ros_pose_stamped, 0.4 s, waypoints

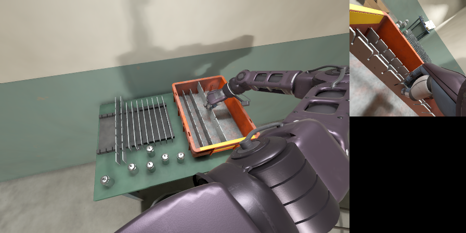R 371 -420 104, 18 -7 -98, 37 93 0, 0, tips 12 34 104, 20 45 105, 6 45 105, -9 36 47, -18 35 43. Base. Head -33 56. Camera 109 -43 659, 47 -30 -83, -55 -84 0
pose: {position: {x: 0.3707, y: -0.4202, z: 0.1038}, orientation: {x: 0.190, y: 0.977, z: -0.016, w: 0.093}}
gripper: {position: 0.0000}
thumb: {thumb_x: 0.0124, thumb_y: 0.0337, thumb_z: 0.1043}
index: {index_x: 0.0196, index_y: 0.0447, index_z: 0.1050}
middle: {middle_x: 0.0058, middle_y: 0.0452, middle_z: 0.1046}
ring: {ring_x: -0.0085, ring_y: 0.0363, ring_z: 0.0469}
little: {little_x: -0.0183, little_y: 0.0352, little_z: 0.0430}
base: {forward: 0.0000, left: 0.0000, turn_left: 0.000}
head: {pan: -0.579, tilt: 0.976}

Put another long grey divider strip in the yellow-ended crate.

pose: {position: {x: 0.3710, y: -0.4190, z: 0.0671}, orientation: {x: 0.192, y: 0.977, z: -0.021, w: 0.091}}
thumb: {thumb_x: 0.0134, thumb_y: 0.0431, thumb_z: 0.1008}
index: {index_x: 0.0186, index_y: 0.0400, index_z: 0.1032}
middle: {middle_x: 0.0046, middle_y: 0.0411, middle_z: 0.1031}
ring: {ring_x: -0.0086, ring_y: 0.0365, ring_z: 0.0467}
little: {little_x: -0.0178, little_y: 0.0344, little_z: 0.0437}
base: {forward: -0.0006, left: 0.0000, turn_left: 0.000}
head: {pan: -0.576, tilt: 0.976}
